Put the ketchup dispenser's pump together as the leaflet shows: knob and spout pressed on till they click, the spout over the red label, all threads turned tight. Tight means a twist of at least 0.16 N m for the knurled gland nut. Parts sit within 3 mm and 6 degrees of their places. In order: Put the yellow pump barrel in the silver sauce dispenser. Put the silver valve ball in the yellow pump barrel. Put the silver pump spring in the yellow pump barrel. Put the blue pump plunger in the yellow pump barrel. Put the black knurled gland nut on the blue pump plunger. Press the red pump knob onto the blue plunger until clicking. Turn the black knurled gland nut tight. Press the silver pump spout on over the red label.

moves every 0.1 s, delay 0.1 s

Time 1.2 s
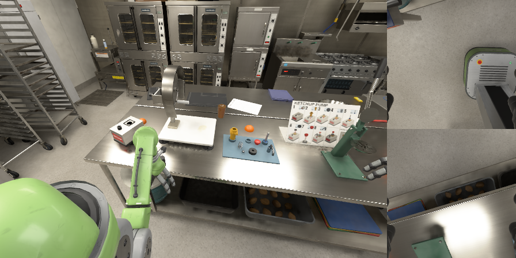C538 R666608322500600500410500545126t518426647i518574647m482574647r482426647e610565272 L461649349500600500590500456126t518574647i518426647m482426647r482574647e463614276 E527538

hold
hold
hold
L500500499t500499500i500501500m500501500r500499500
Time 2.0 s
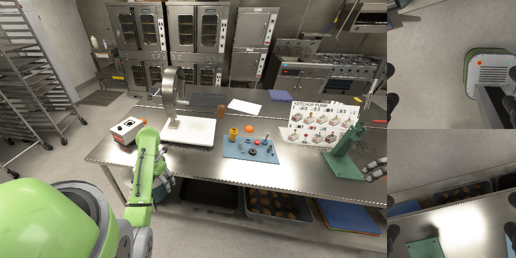C538 R663609323500600500407500536115t518435647i518565647m482565647r482434647e609565272 L463651351500600500590500456115t518565647i518435647m482435647r482565647e463615278 E527538

R469518507500471500500t500506500i500489500m500489500r500511500 L533502506t500494500i500511500m500511500r500489500
R466521506500467500500t500505500i500489500m500489500r500511500 L542496500501501499500t500495500i500511500m500511500r500489500
R464523506500466500500t500506500i500488500m500488500r500512500e478525499 L548491497501501499500t500495500i500511500m500511500r500489500
R463522506500466501500t500507500i500489500m500489500r500511500e479524500 L550490497500501499500t500493500i500511500m500511500r500489500
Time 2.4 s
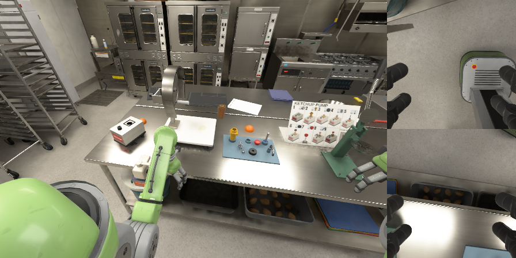C538 R650618326501600500400501492094t518443647i518553647m482553647r482447647e601574270 L479651353500600500589500454093t518557647i518448647m482448647r482552647e466613280 E527538

R464522507499465501500t500508500i500489500m500489500r500511500 L549494504500502499500t500492500i500511500m500511500r500489500
R464523507499465500500t500508500i500488500m500488500r500512500 L547499513t500492500i500511500m500511500r500489500
R463524508500466500500t500508500i500488500m500488500r500512500 L546504522t500491500i500512500m500512500r500488500
R464523508500466501500t500509500i500488500m500488500r500512500e489508499 L544508528500501499500t500491500i500512500m500512500r500488500e524502535
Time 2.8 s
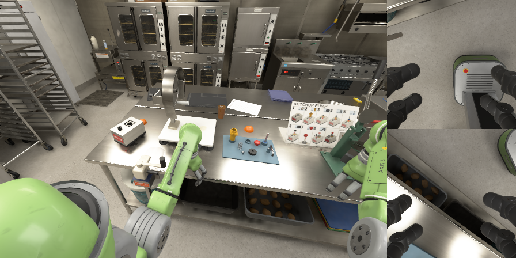C538 R634629329501600500418501442071t518452647i518539647m482539647r482461647e590585270 L500650357499600500588500453071t518548647i518460647m482460647r482540647e472610287 E527538

R464522508499466501500t500509500i500488500m500488500r500512500e491500500 L544508530t500491500i500505500m500505500r500495500e526499535
R464522507500466500500t500510500i500489500m500489500r500511500 L543506530501501499500t500490500i500505500m500505500r500495500
R464522506501466500500t500512500i500494500m500494500r500506500 L540503527502501499500t500489500
R465522505500466500500t500512500i500496500m500496500r500504500 L535501522502501499500t500494499i500512498m500512498r500488498
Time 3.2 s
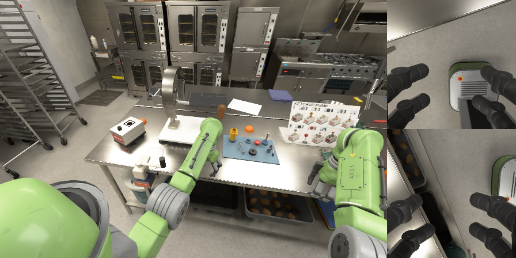C538 R618639333500600500458500409046t518464647i518526647m482526647r482474647e581588266 L520654370499600498587500451051t518536647i518469647m482469647r482531647e484607301 E527538

R468519505500470500500 L526498515t500498500i500502500m500502500r500498500
R473516504500475500500t500505498i500488497m500488497r500512497 L516498510502501499500t500496499i500504499m500504499r500496499
R481511503500482501500t500502500i500499500m500499500r500501500 L507499505t500498500i500496500m500496500r500504500
R488506501500489501500t500504500i500495499m500495499r500505499 Lt500498500i500497500m500497500r500503500
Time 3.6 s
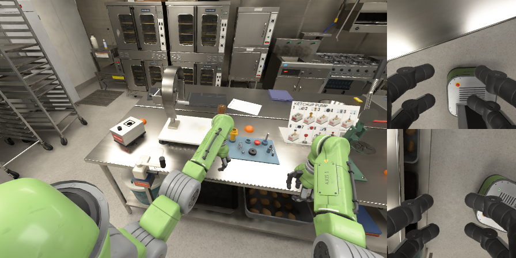C538 R606647335500600500500500400029t518474646i518519646m482519646r482481646e574593265 L530654376499600499587500450040t518530646i518474646m482474646r482526646e491603310 E527538

R494502500t500511498i500489496m500489496r500511496
R498500499t500502501i500504501m500504501r500497501
Re501517503
hold
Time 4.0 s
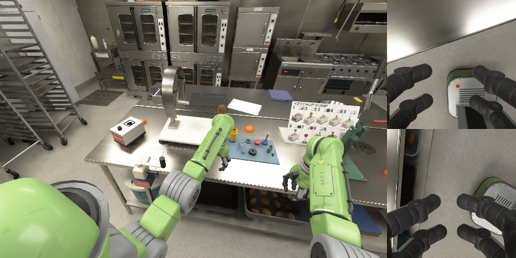C538 R604648336500600500507500400019t518480646i518516645m482516645r482484645e573594265 L530654377500600500587500450042t518529647i518472646m482472646r482528646e492604310 E527538

Rt500498500i500504501m500504501r500495501
Re501512502
Re501512502
L498499498
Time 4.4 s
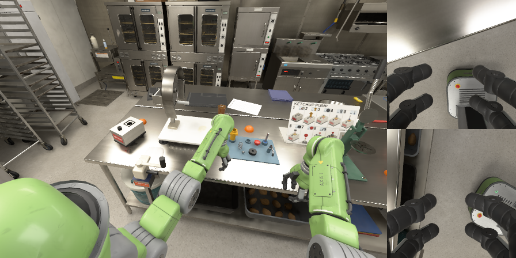C538 R604648336500600500506500400029t518477647i518523647m482523647r482477647e573596266 L530654377500600500587500450042t518529647i518472646m482472646r482528646e492604310 E527538

hold
L499498498
hold
hold
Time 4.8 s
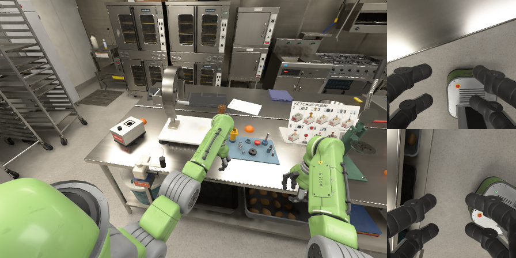C538 R604648336500600500506500400030t518477647i518523647m482523647r482477647e573597266 L530653376500600500587500450042t518529647i518472646m482472646r482528646e492604310 E527538

hold
B501500500
B506501500
B513503500
B519504500
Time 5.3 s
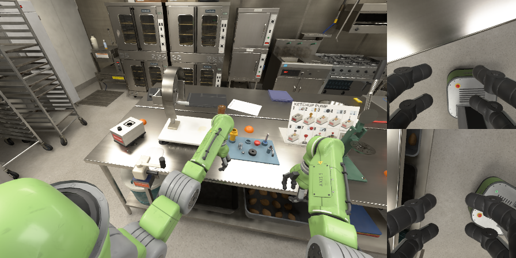C538 R604648336500600500506500400030t518477647i518523647m482523647r482477647e573597266 L530653377500600500587500450042t518529647i518472646m482472646r482528646e492604311 E527538

L500502503 B525505501
B531506501
B536507500
B539508500
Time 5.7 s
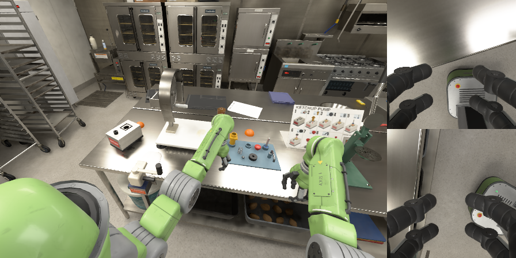C538 R604648336500600500506500400030t518477647i518523647m482523647r482477647e573597265 L530654377500600500587500450042t518529647i518472646m482472646r482528646e491603309 E527538

B543508501
B547509501
B549510501
B549510501
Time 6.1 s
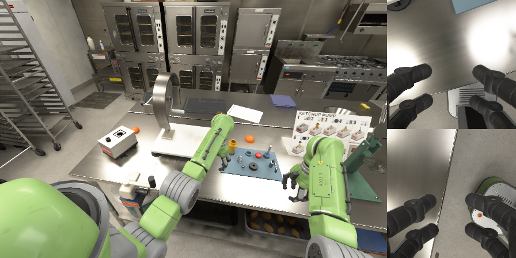C538 R604648336500600500506500400030t518477647i518523647m482523647r482477647e572597264 L530653377500600500587500450042t518529647i518472646m482472646r482528646e491604308 E527538

B550509501
B549509500
B548509500
B545509501
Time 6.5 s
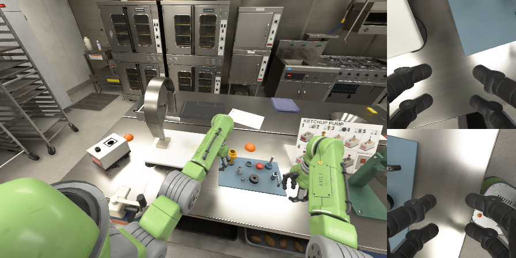C538 R604648335500600500506500400030t518477647i518523647m482523647r482477647e572597263 L530654376500600500587500450042t518529647i518472646m482472646r482528646e491604307 E527538

B542509501
B539508501
B534507500
B529505500
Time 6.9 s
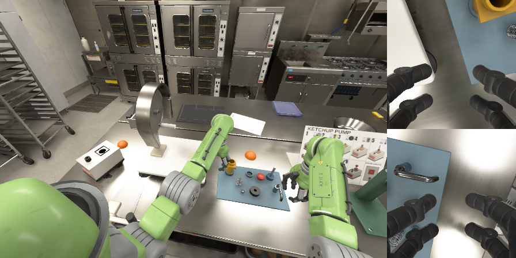C538 R604648335500600500506500400030t518477647i518523647m482523647r482477647e572597263 L530654376500600500587500450042t518529647i518472646m482472646r482528646e491604307 E527538

B523504500
B517503501
B510502500
hold
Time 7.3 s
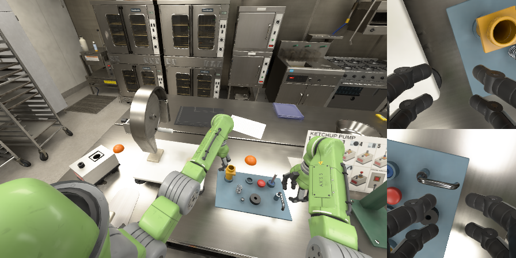C538 R603648335500600500506500400030t518477647i518523647m482523647r482477647e572597264 L530654376500600500587500450042t518529647i518472646m482472646r482528646e491604308 E527538

hold
hold
hold
hold
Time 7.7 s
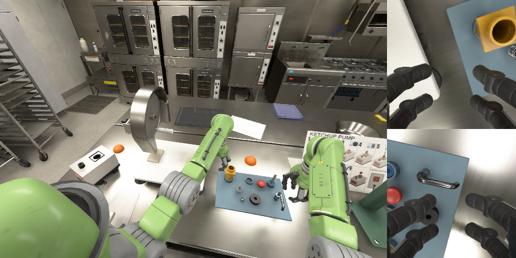C538 R604648336500600500506500400030t518477647i518523647m482523647r482477647e573597266 L530653376500600500587500450042t518529647i518472646m482472646r482528646e492604310 E527538

hold
hold
hold
hold
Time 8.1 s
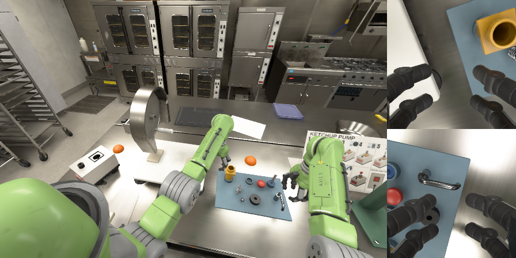C538 R604648336500600500506500400030t518477647i518523647m482523647r482477647e573597265 L530654376500600500587500450042t518529647i518472646m482472646r482528646e491603310 E527538

E498501
E481510
E453525
E424540
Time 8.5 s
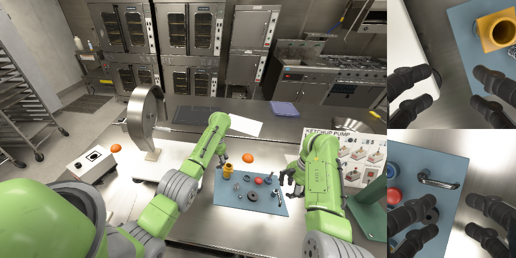C539 R599648340500600500510500401030t518477647i518523647m482523647r482477647e571597269 L524653378500600500589500454042t518529647i518472646m482472646r482528646e488603310 E524540

E409548
E414545
E440532
hold
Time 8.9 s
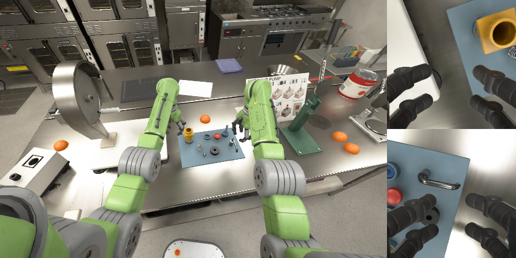C551 R554644370500600500545500411030t518477647i518523647m482523647r482477647e553593293 L470650378500600500599500488042t518529647i518472646m482472646r482528646e461599302 E504551

hold
hold
hold
hold
hold
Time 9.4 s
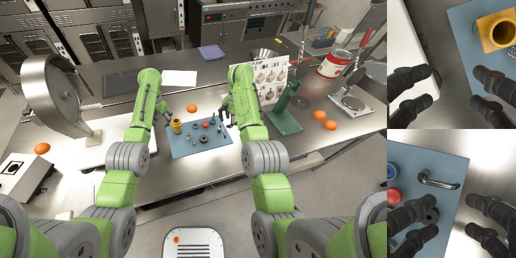C553 R544644374500600500551500414030t518477647i518523647m482523647r482477647e548593297 L460649376500600500600500495042t518529647i518472646m482472646r482528646e456599300 E500553

L504500502
L509500507
L516500514
L521501519
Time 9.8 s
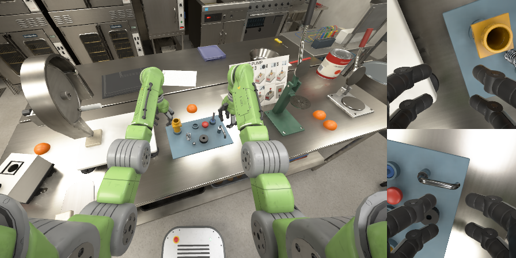C553 R544643374500600500551500414030t518477647i518523647m482523647r482477647e549593298 L462649379500600500600500495042t518529647i518472646m482472646r482528646e457598302 E500553

L525501522
L524501521
L518500515
L511500508
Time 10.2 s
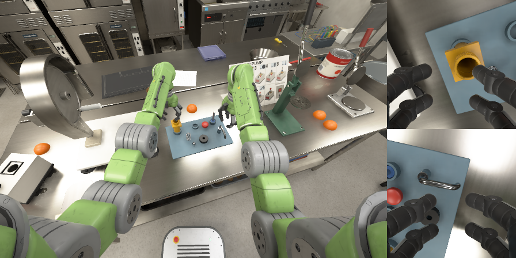C553 R544644374500600500551500414030t518477647i518523647m482523647r482477647e548593297 L472650388499600499600500495042t518529647i518472646m482472646r482528646e461592311 E500553

L505499502
hold
hold
hold
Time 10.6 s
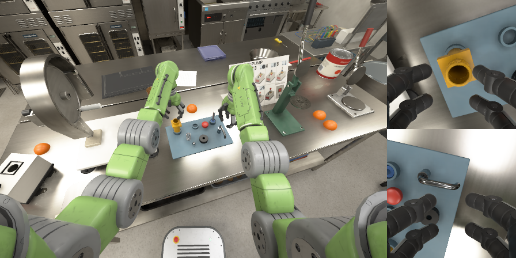C553 R544643374500600500551500414030t518477647i518523647m482523647r482477647e548593297 L474650390500600500600500495042t518529647i518472646m482472646r482528646e463590313 E500553

hold
hold
L502503498
L504508496
L505514495
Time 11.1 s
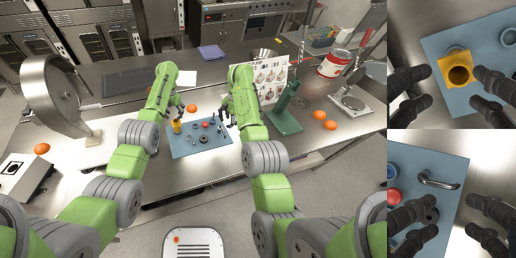C553 R544644374500600500551500414030t518477647i518523647m482523647r482477647e548593297 L475651390500600500600500495042t518529647i518472646m482472646r482528646e463591313 E500553

L506518496
L504518497
L501516497
L500512498
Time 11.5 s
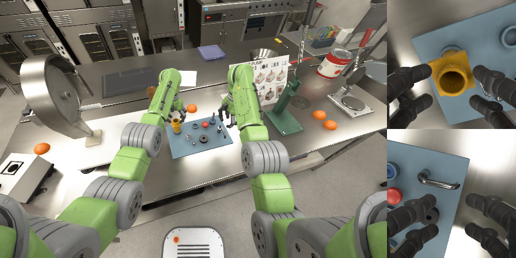C553 R544644374500600500551500414030t518477647i518523647m482523647r482477647e548593297 L477658389500600500600500495042t518529647i518472646m482472646r482528646e464594313 E500553

L500508498
hold
L500500498
hold
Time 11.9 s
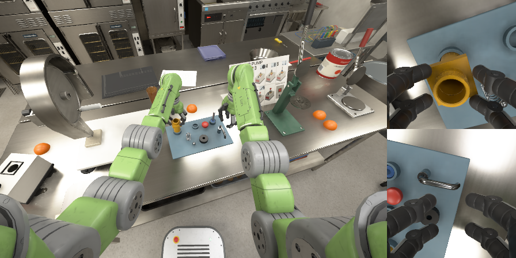C553 R544644374500600500551500414030t518477647i518523647m482523647r482477647e548593297 L477662389500600500600500495042t518529647i518472646m482472646r482528646e464596312 E500553

hold
Lt500497500i500502500m500502500r500498500
Lt500495500i500504500m500504500r500496500
Lt500495500
Lt500495500i500504500m500504500r500496500
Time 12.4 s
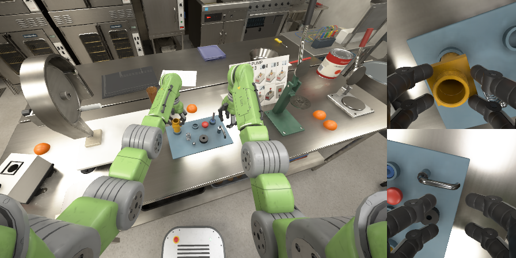C553 R544644374500600500551500414030t518477647i518523647m482523647r482477647e548593297 L477662389500600500600500495036t518526647i518474646m482474646r482526646e464596312 E500553

Lt500495500i500504500m500504500r500496500
Lt500495500i500504500m500504500r500496500
Lt500495500i500504500m500504500r500496500
Lt500495500i500504500m500504500r500496500
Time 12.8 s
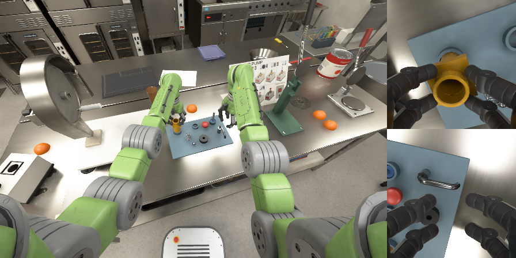C553 R544644374500600500551500414030t518477647i518523647m482523647r482477647e548593297 L477662389500600500600500495026t518520647i518478646m482478646r482522646e464596312 E500553

Lt500495500i500504500m500504500r500496500
Lt500495500i500504500m500504500r500496500
Lt500501500i500504500m500499500r500496500
Li500499500m500499500r500496500
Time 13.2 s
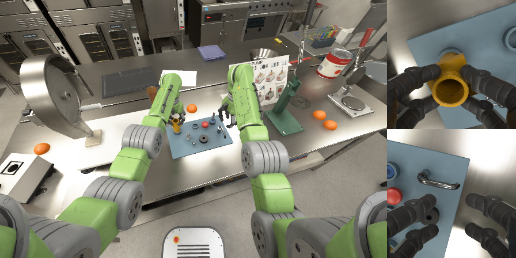C553 R544644374500600500551500414030t518477647i518523647m482523647r482477647e548593297 L477662389500600500600500495018t518515647i518481647m482481647r482518646e464596312 E500553

Lt500498499i500501500m500501500r500501500
Lt500493498i500507498m500508498r500494498
Lt500489497i500513496m500513496r500489496
Lr500488496
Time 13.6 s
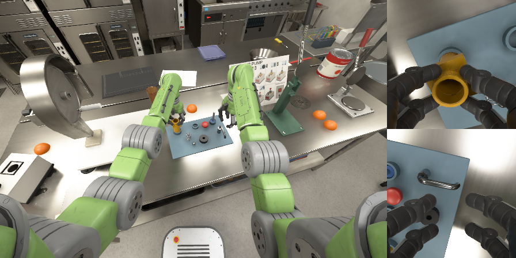C553 R544644374500600500551500414030t518477647i518523647m482523647r482477647e548593297 L477662389500600500600500495016t519515646i518483646m482482646r482516646e464596312 E500553

R499500498 Lm500512496
R495502497500498500500 L500496498i500511496
R488506496500494500500 L500492498
R478512493500490500500 L499485498
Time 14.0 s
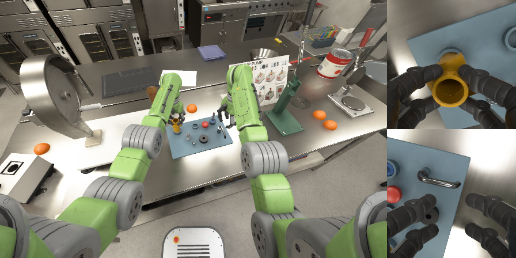C553 R542644373500600499553500415030t518477647i518523647m482523647r482477647e548593297 L477661389500600500600500495014t519514647i518483646m482483646r482515646e464596312 E500553

R469518491500486500500 L498480497e499493501
R460523489501482500500 L493475495t499491496i500512495r500490496e497494500
R455526487501480500500 L486472492t499490496i500514494m500514495r500488495e493495498
R454527486500479500500 L476474488t499489495i500516493m500515494r500486494e488497494
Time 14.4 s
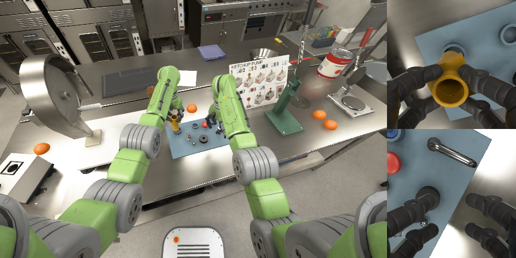C553 R528653370500600500572500430030t518477647i518523647m482523647r482477647e543597294 L475652388500600500600500495014t519514646i518484646m482483646r482515646e464594311 E500553

R454527487500479500500 L468481483m500516494
R456527488501480501500 L465488481i500515494
R461524489501482501500 L466494482
R470518491501486501500 L475497487
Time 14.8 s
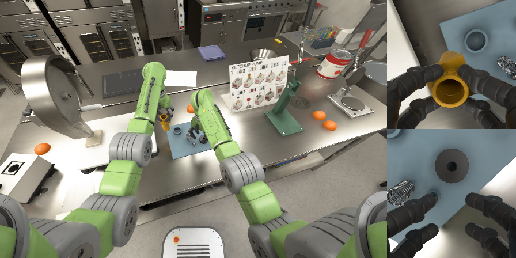C553 R509666365501600500590499455030t518477647i518523647m482523647r482477647e535603292 L462646382500600501600500495013t519513646i518484646m482483646r482514646e458595305 E500553

R479511494501490501500 L485499492
R490505497 L493499495
R499502498500498501500
hold
